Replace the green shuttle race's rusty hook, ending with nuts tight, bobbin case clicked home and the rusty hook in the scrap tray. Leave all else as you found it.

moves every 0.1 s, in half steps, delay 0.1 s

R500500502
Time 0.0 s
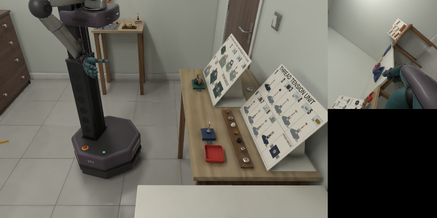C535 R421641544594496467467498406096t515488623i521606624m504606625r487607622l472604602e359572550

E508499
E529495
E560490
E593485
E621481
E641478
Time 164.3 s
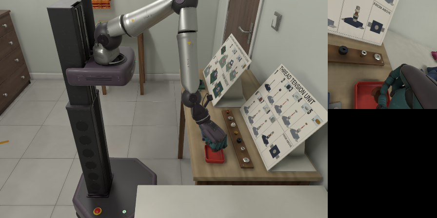C535 R553681432501600499579499439000t517537606i519553608m507545565r490543558l479541552e518552486

hold
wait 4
R498498502
R499500504
hold
hold
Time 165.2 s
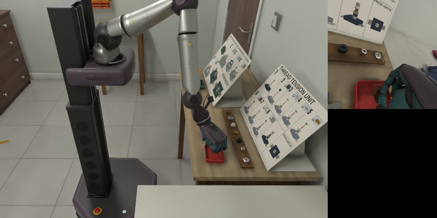C535 R553682432500600499579499439000t517537606i519553608m507545565r490543558l479541552e518552486

hold
R500508500
R502520500
R504526499
R502524500
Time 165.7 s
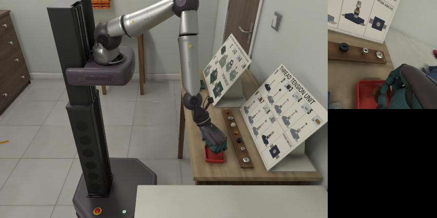C535 R553684432500600499579500439000t517537606i519553608m507545565r490543558l479541552e519555486

R500522500
R498518500t501503499i501497499
Rt500501500i500499500
R498506500t500499500i500501500
Rt500496500i499503499
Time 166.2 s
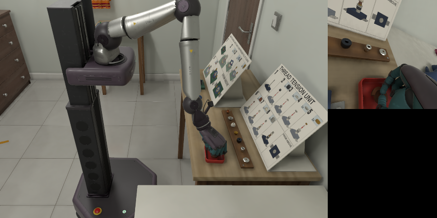C535 R553688432500600499579500439000t517537606i519553608m507545565r490543558l479541552e521558486

Rt500494501i499505499
Rt500495500
Rt500499500i499505500m500500502r500500502l500499502
Rm500499505
Rm500500506r500497504l501498503
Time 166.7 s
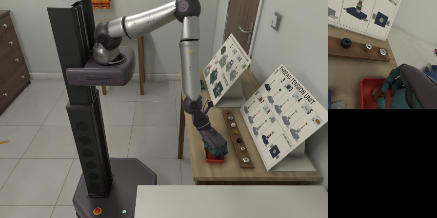C535 R553688432500600499579499439005t517532606i518559607m507545566r490542559l479541553e521558486

Rm499500506r500498504l501498503
Rm499500502r500500502l501498503
Rm500500502r500500502l500500502
Rm500500502r500500502l500500502
Rr500500502
Rr500500502
R498492500m500500501r500500502l500501501
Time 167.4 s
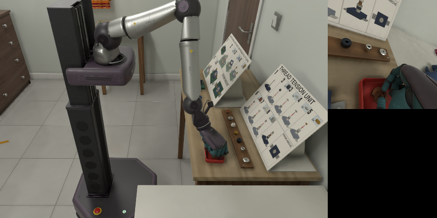C535 R553688432500600499579499439005t517533606i518561608m506544573r490541564l479538558e521558486

R498482500
R496466501500498498500t501499500i500501500l500501501
R495452505497496494500e489466518
R490436512492494487500t500499500
R488416523488490482500
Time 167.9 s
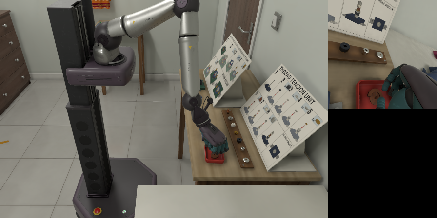C535 R553681432503600498580496440006t518532606i518562608m506544574r490541566l478539559e519553488

R484404534483484477500
R482396544480480471500
R480402555478474470500
R482412564476470468500
R483428570476468470500
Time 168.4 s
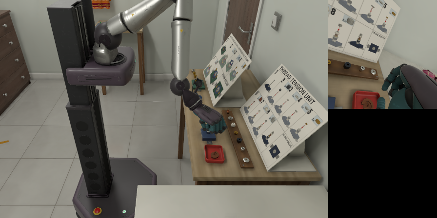C535 R551664440520597488585476452006t517532606i518562608m506544574r490541566l478539559e516545498

R485444574476466472500e499498547
R488458578477464474500e508514541
R489472581477462474500
R489482583477460476500
R490492585479460477500
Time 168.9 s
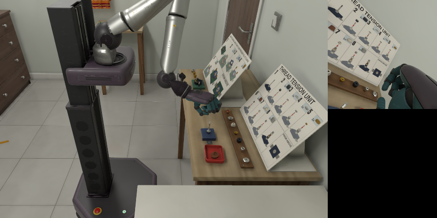C535 R549653456544587479586452482006t517532606i518562608m506544574r490541566l478539559e517545509

R490498587480458479500
R490500589481456485500
R491500591482454493500
R491500593486454503500e499512551
R491498591490454512500e486492557
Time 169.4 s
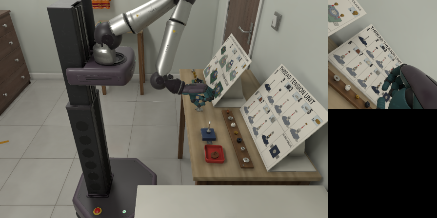C535 R549652473557581483582445512006t517532606i518562608m506544574r490541566l478539559e520551514

R490498587492456522500e473474562
R491500583495458525500e466462559
R493504581495460529500e462460556
R494512576496462531500e463466552
R496520576494462534500
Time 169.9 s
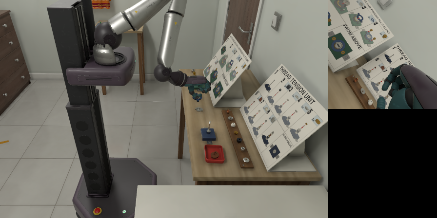C535 R547653491547588494582459539006t517532606i518562608m506544574r490541566l478539559e515547526

R497532574494464534500
R501544571494464536500
R502558567497466537500
R505574560497468539500e508532533
R506584552497474537500
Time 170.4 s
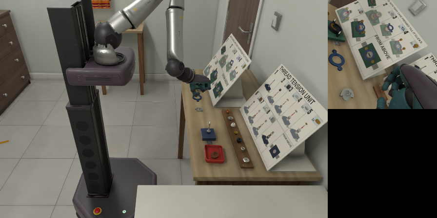C535 R547664508522598501576483563006t517532606i518562608m506544574r490541566l478539559e511545536

R508588543496478535500
R508582533497484529500
R508570521498490523500
R504552511499494514500
hold
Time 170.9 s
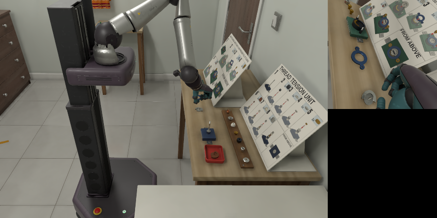C535 R548680514502600500570499571006t517532606i518562608m506544574r490541566l478539559e515556538

R498512502
hold
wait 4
R499498496
hold
hold
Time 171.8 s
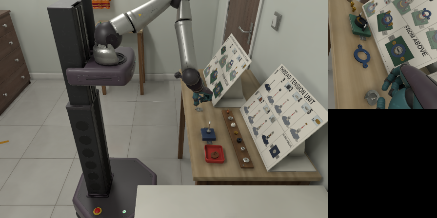C535 R548681515501600500570500571006t517532606i518562608m506544574r490541566l478539559e516557538

hold
R497508496500498502500
R498518498
R498528498e513532502
R498532498500498500500
R500530498
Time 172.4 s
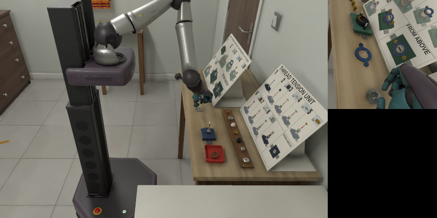C535 R548684514499600500569500572006t517532606i518562608m506544574r490541566l478539559e518561538

R500526498
R497522496
R498516498
R498510498
hold
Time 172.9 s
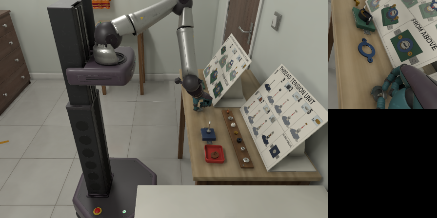C535 R548689514500600500569500572006t517532606i518562608m506544574r490541566l478539559e519565538

hold
Rt500505500i500495500
hold
hold
Ri500495500
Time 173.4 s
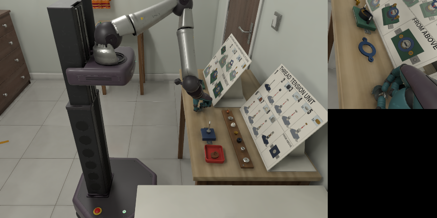C535 R548690514500600500569500572000t517536606i518558608m506544574r490541566l478539559e519565538

Ri500495500
Rt500501500i501495500
Rt500498499i500499499
Rt501501498i501498498m500500498r500500499l501500499
Rt501502498m500500497r500500497l501500497
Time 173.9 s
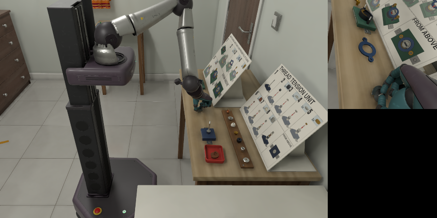C535 R548690514500600500569500572000t517536606i519554608m506544574r490541566l478539559e519565538

Rt501504499i501497499
Ri500497499m500500497r500500497
Rm500500497r500500497l500500498
Rt500503499i500497499m500500497l500500498
Rm500500497r500500497l500500498
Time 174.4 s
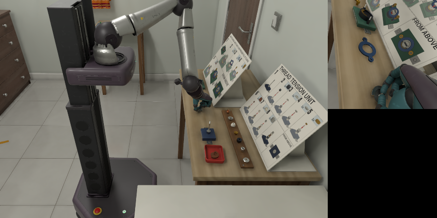C535 R548690514500600500569500572000t518537606i519553607m506544570r490540562l479539556e519565538

Rm500500497r500500497l500501498
R500496498i501496498m500500497
R500492498
R498484498m500501498r500501499l500501499
R498476498
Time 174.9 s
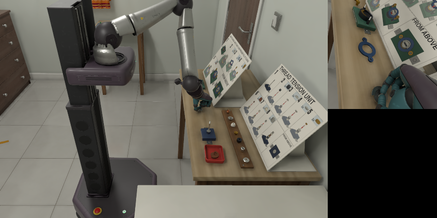C535 R548689514500600500569500572000t518537606i519553608m507544565r490540559l478540553e519564538

R498472498
R500472498t500504499r500501499
R498478498
hold
hold
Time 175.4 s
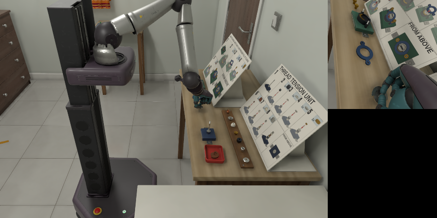C535 R548685514500600500569500572000t517537606i519553608m506545564r490542558l478541553e518560538

hold
hold
R500486498
R498474500
R500460510500504500500
R500452524500512500500e466454525
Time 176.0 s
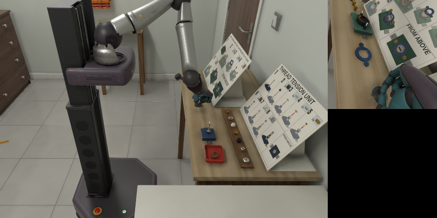C535 R548682514500600500569500572000t517537606i519553608m506545564r490542557l478541553e516557538

R503452546500522500500e453448541
R504458566498532500500
R505468582498540502500
R505476593498546502500
R506484599498548500500
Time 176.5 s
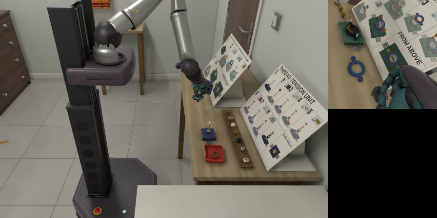C535 R549674526499600499581501558000t517537606i519553608m506545564r490542557l478541553e505546548

R505488601496550501500e420476572
R505492601496550501500e418486574
R505494603498550500500e420494572
R505496603498550500500e421502570
R505498603498550500500e423510569
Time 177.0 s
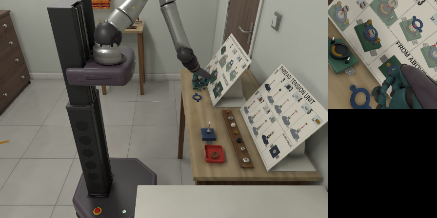C535 R551672547498600498596503526000t517537606i519553608m506545564r490542557l478541553e489543562

R505500601496550501500e425520569
R505502601496550501500e429530566
R504506599498548502500e434538561
R502508595498544502500e443544555
R502510585498540502500e454548549
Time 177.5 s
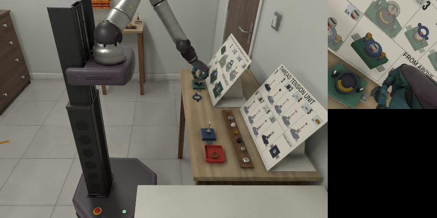C535 R553673567496600497600504492000t517537606i519553608m506545564r490542557l478541553e476549575

R503512571498534500500t502504498e465546541
R501516551498526498500e479542530
R500518535500518498500e488536523
R499514518e494524513
Re497512507
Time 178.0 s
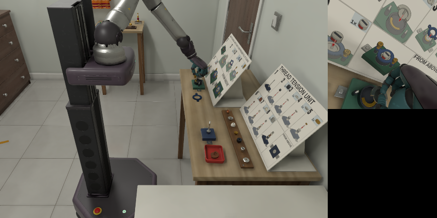C535 R553676580495600497596504472000t518537606i519553608m506545564r490542557l478541553e471556581

R498502502
hold
hold
R498498498
R498500498498500502500
R499504496497500505500
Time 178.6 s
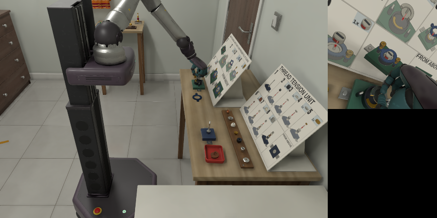C535 R553677580495600497596504471000t518537606i519553608m506545564r490542557l478541553e471557581

R500510498495500507500
R502514498497500507500
R500516498499500506500
R500516498
R498512498
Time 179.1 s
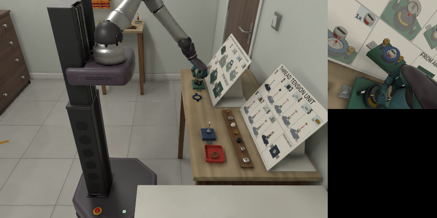C535 R554680580491599495595508471000t518537606i519553608m506545564r490542557l478541553e475558580

R500508498
R500504498
R502502498
R502502498
R504502497
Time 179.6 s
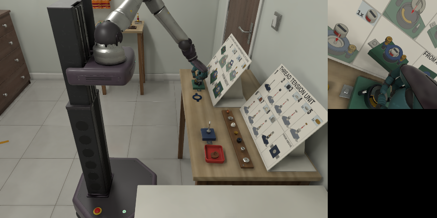C535 R554681580490599495595508471000t518537606i519553608m506545564r490542557l478541553e476559580

R502502498499500496500
R500502498500500492500
R498504498499500486500
R496506499500502480500
R494506499500500478500
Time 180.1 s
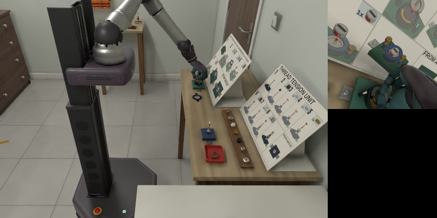C535 R554682580497600495596502470000t518537606i519553608m506545564r490542557l478541553e471563584

R494504499500500478500
R496502499501500482500t500502499i500499499
Rt500499500i500499500
Rt500497500i500502500
Rt500495502i500504500
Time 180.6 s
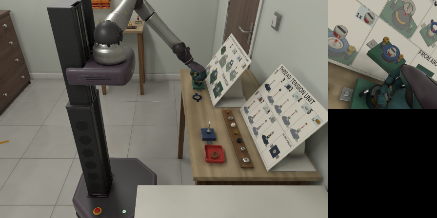C535 R554683580508600495595491470000t518536606i519553608m506545564r490542557l478541553e462571589

Rt500494501i499509499m500499502r500500502l500500502
Rt500496500m500499505
Rt500500499i499505500m500500506r500498506l501498503
Rm500500506r500499505l501498503
Rt499501500m500500505r500500504l500500503
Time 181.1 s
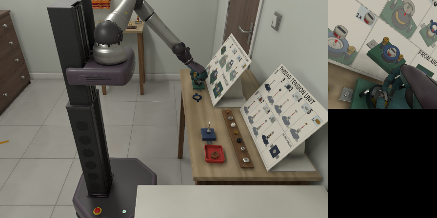C535 R554683580508600495595491470006t518532606i518562608m507544570r490540563l479540556e461571589

Rr500500502l500500503
Rr500500502
Rm500500501l501499502
hold
Rr500500501
R498496498
R498488498
R497476496t500494500i499506500
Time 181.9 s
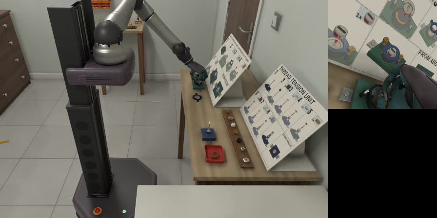C535 R554683580508600495595491470006t517532607i518562608m507544574r490541566l479539559e461570589

R496466489500498500500t499484503i497518502
R493460475500494502500t498485503i497517503
R491460451503488504500t498490502i498512502
R488468423503482506500t499494501
R483478397503476507500t499496500
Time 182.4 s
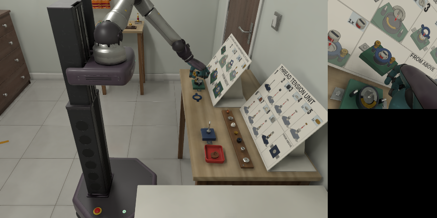C535 R553676574506600496597493475031t516516609i515580610m507544574r490541566l479539559e463561586

R478488380503472507500
R477502376503470507500
R476516380503470507500
R480532402503476507500
R484544426503482506500
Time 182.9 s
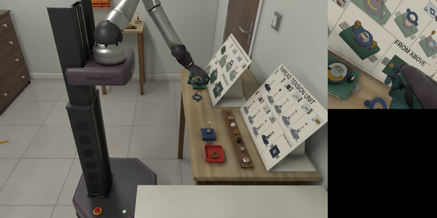C535 R549677551502600499600498495034t515513609i515580610m507544574r490541566l479539559e477555578

R489548453501488504500e543546500
R493542473e524546508
R495528487e512534508
Re503518506
hold
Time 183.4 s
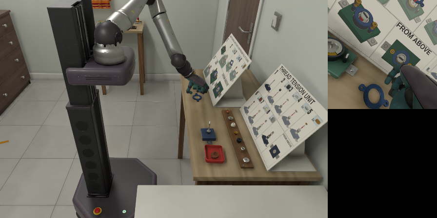C535 R548685545500600499600500500034t515513609i515580610m507544574r490541566l479539559e483562578

hold
hold
R500506500
R500516502502500500500
R503524504
R503528504
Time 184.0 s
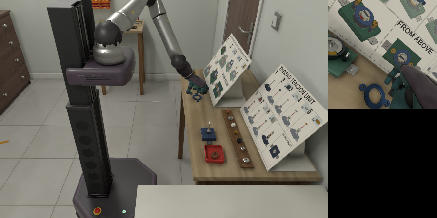C535 R548687545500600500600500500034t515513609i515580610m507544574r490541566l479539559e483565579

R500526502
R500522502
R498514500500498500500
R498506498
hold
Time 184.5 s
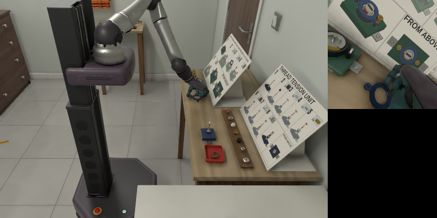C535 R549691546500600500600500500034t515513609i515580610m507544574r490541566l479539559e484569579

Rt501505497i501495497
Rt501506497
Ri501495498
Rt500501500i500500499
Rt500503499i500497499m500500499r500500499l500500499
Rt500504499i501495499m500500497r500500497l500500497
Rt500505499i501494499
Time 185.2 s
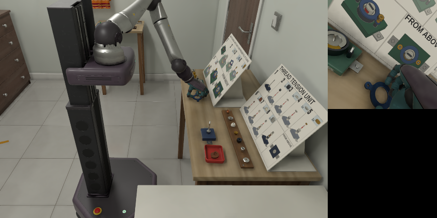C535 R548691546500600500600500501029t516517607i516578607m507544573r490541566l479539559e484569579

Rt500506498i501492498m500500497r500500497
Rt500507498m500500497r500500497l501501498
Rt500508498i501491498m500500497l501501498
Rm500500497r499500497l501501498
Rm500500497r499500497l500500498
